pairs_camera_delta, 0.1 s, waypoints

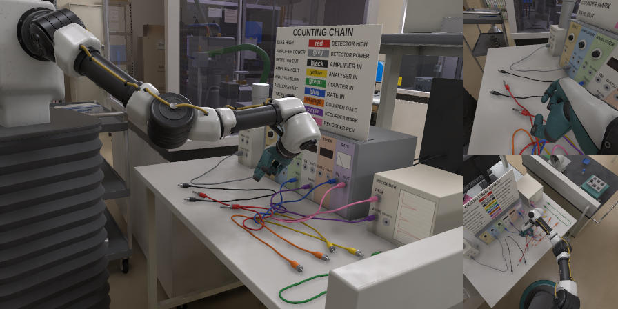R 63 65 1098, -55 79 28, 12 -26 96, 14, tips 17 26 106, 17 67 107, 6 44 74, -10 40 66, -21 39 60. Base. Camera 1266, 3 -96 -27

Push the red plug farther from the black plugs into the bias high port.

position x=-11 y=+17 z=+10 rotation rx=+0.2 ry=-0.2 rz=+0.4 grip=+1 thumb thumb_x=+0 thumb_y=+0 thumb_z=+0 index index_x=+0 index_y=+0 index_z=+1 middle middle_x=+0 middle_y=+0 middle_z=+0 ring ring_x=+0 ring_y=+0 ring_z=+0 little little_x=+0 little_y=+0 little_z=+0 | base forward=+0 left=+0 turn_left=+0.0
